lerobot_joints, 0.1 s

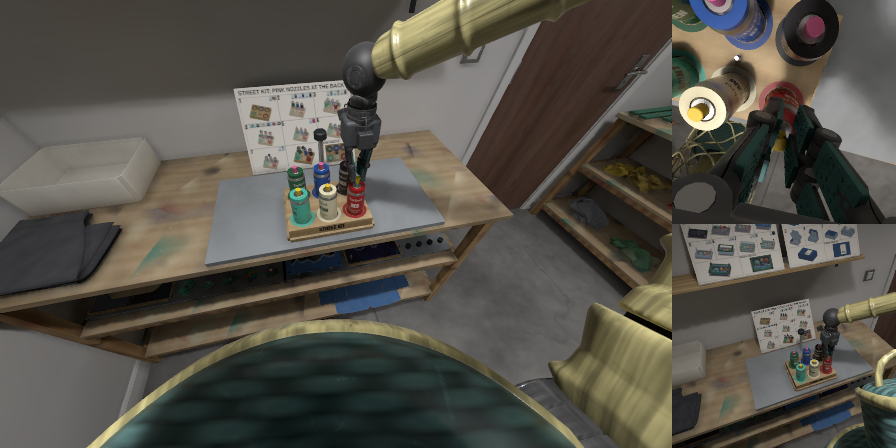R joints 144 27 44 116 -50 -61 49, 622 -76 1012, 1 0 -100, 18 -98 0, 13. Torso joints 534. Camera 128 -3 1379, 65 -2 -76, -4 -100 0
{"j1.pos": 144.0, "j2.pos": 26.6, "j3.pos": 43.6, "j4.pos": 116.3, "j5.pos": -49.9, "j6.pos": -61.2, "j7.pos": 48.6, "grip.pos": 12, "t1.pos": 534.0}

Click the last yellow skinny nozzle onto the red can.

{"j1.pos": 143.7, "j2.pos": 26.4, "j3.pos": 43.3, "j4.pos": 116.5, "j5.pos": -50.2, "j6.pos": -60.6, "j7.pos": 48.8, "grip.pos": 0, "t1.pos": 534.0}
